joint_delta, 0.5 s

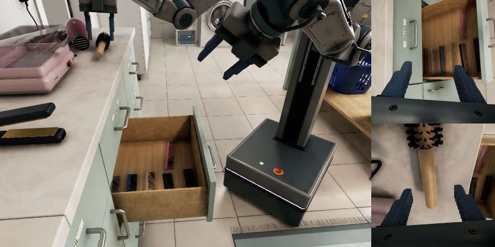R joints 49 30 71 29 -112 -60, 702 -497 928, 18 7 -98, -78 62 -9, 58. L joints 56 -10 61 39 -107 53, 741 -13 958, -3 -69 -73, -50 64 -59, 58. Torso joints 679. Camera 1165 259 1142, -64 -53 -56, -64 77 0

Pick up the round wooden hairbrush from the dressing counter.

R539455375423515476500 L499500502500499501500
